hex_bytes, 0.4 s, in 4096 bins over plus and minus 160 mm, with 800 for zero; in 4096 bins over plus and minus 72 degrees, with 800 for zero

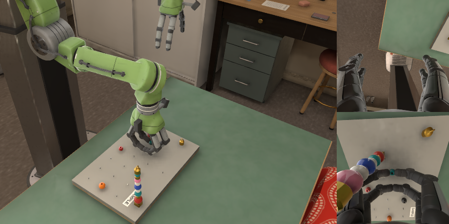R -34 692 670, 0 100 0, 82 0 -57, 7, tips 18 -13 131, 18 11 131, -18 6 129, -18 -6 129. L 28 503 1025, 0 100 0, -34 0 -94, 126, tips 18 74 147, 18 -74 147, -18 -74 147, -18 74 147. Base. Camera 726, 2 63 77, 100 -4 0

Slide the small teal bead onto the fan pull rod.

8327D94A8800800800FFF800800800800800800800800800800800800800800800800800800000800800800800800800800800800800800800800800800
